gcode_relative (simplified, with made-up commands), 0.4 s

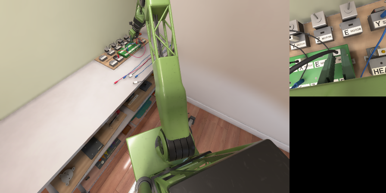R 1086 -67 64, 40 29 -87, 59 -81 0, 17. Base. Head -20 55. Camera 8 171 632, 53 -19 -82, -34 -94 0

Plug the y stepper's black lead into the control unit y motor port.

G91 G1 X-0.6 Y1.1 Z-5.6 A0.6 B0.3 C0.0 S0.0
